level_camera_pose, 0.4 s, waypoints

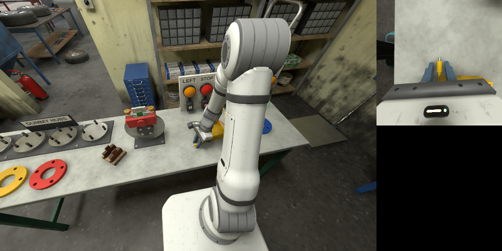R 46 640 423, -29 95 -12, -40 0 92, 27. Base. Head -10 49. Camera 654, 0 75 66, 100 0 0
R511660356471595488460500592027 B500500500 E500500

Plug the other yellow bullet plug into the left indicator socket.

R511660356471595488460500592000
